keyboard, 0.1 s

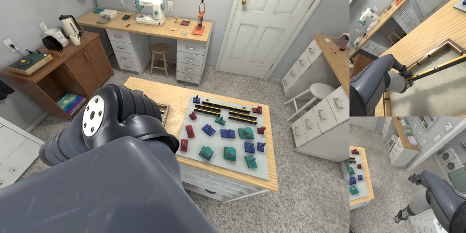R 447 238 37, 0 100 0, 88 0 47, 96, tips 15 -12 123, 21 106 124, 4 106 125, -13 107 122, -28 104 102. L -205 641 550, 0 100 0, -20 0 -98, 1, tips 15 -37 124, 24 -51 126, 6 -54 124, -10 -42 59, -22 -40 54. Base. Head 62 54. Camera 1574, 0 81 58, 100 0 0

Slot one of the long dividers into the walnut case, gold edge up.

L> d1 f1 q2 x1
